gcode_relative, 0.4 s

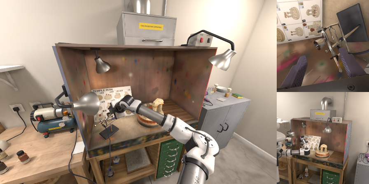R 800 188 1063, 48 58 -66, -54 -40 -74, 64. Base. Head 0 23. Camera 263 0 1454, 92 0 -39, 0 -100 0

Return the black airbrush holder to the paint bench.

G91 G1 X15.3 Y34.7 Z-17.9 A-21.4 B4.4 C2.5 S64.4
